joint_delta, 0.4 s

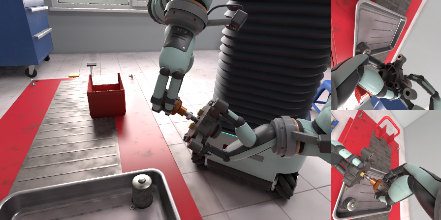R joints 51 19 -27 97 36 -104 59, 600 -110 488, -11 -21 -97, 97 18 -14, 26, tips 15 20 104, 19 59 105, 3 59 105. L joints 47 1 -4 50 113 -65 80, 584 -53 454, 20 -87 45, -20 42 89, 61, tips 13 -3 105, 17 -75 108, 3 -77 106. Torso joints 22. Camera 874 31 633, -78 -42 -46, -49 87 3

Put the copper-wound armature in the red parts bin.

R506466479510442420543485t501529489i498479493m500490496 L498501501500500499500485t503460492i499515500m501514498
